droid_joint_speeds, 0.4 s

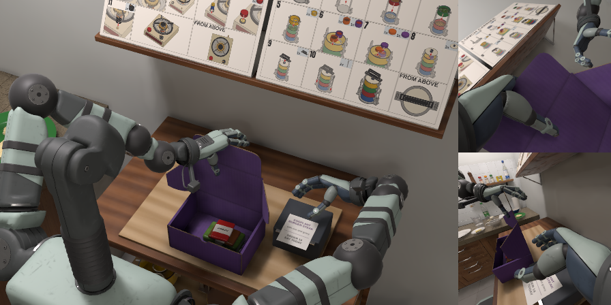R joints 98 39 60 51 12 -84 -44, 547 -196 196, -65 58 -49, 67 75 -1, 63, tips 13 2 105, 17 76 105, 3 79 105, -11 79 102. L joints 138 18 40 118 10 37 -31, 557 -1 250, 49 -27 -83, -73 39 -56, 81, tips 12 10 103, 18 -89 104, 3 -90 105, -11 -90 102. Torso joints 739. Base. Camera -394 -485 1286, 64 33 -69, 45 -89 -1

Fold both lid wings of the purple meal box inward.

[0.01, 0.01, 0.00, 0.02, 0.00, 0.01, 0.00, 0.21, 0.000, 0.000, 0.000, 0.000, 0.000, 0.000, 0.000, -0.003, -0.001, 0.000, -0.003, 0.000, -0.66, -0.09, -0.48, -0.05, -1.94, 0.77, -1.54, 0.00, 0.000, 0.000, 0.000, 0.000, 0.000, 0.000, 0.000, 0.000, 0.000, 0.000, 0.000, 0.000, 0.000, -0.001, 0.000, 0.000]
